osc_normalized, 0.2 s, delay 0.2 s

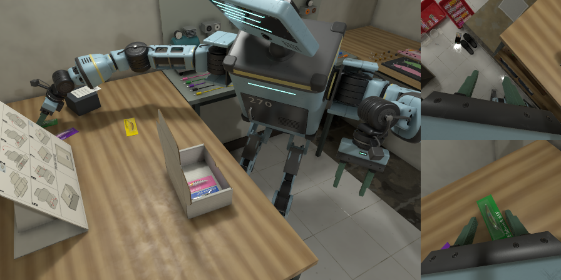R 509 -868 855, 41 -51 -75, -77 -63 0, 62. L 421 314 962, 34 0 -94, -1 -100 0, 54. Base. Camera 1051 232 1550, -68 -37 -63, -47 88 -1

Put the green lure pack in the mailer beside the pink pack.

[-0.002, 0.005, -0.013, 0.000, 0.000, 0.000, 0.58, 0.000, 0.000, 0.000, 0.000, 0.000, 0.000, 0.01, 0.000, 0.000, 0.000]
